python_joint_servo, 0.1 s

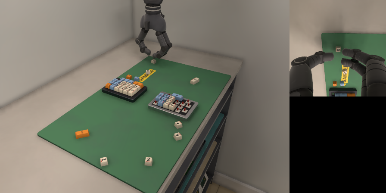R joints 99 20 -120 57 -72 22 -78, 1003 -237 42, 0 0 -100, -90 -44 0, 20, tips 0 -22 159, 15 21 160, -15 20 160. Torso joints 695. Base. Camera 194 257 458, 73 -41 -55, -49 -87 -1
arm.servo_j([1.734, 0.341, -2.096, 0.989, -1.250, 0.381, -1.359])
arm.gripper.move(0.020)
arm.move_thumb(0.000, -0.022, 0.159)
arm.move_index(0.015, 0.021, 0.160)
arm.move_middle(-0.015, 0.020, 0.160)
torso.move(0.695)
base.move(0.000, 0.000, 0.000)

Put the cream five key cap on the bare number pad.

arm.servo_j([1.723, 0.340, -2.096, 0.985, -1.242, 0.375, -1.358])
arm.gripper.move(0.017)
arm.move_thumb(0.000, -0.020, 0.159)
arm.move_index(0.015, 0.019, 0.160)
arm.move_middle(-0.015, 0.018, 0.160)
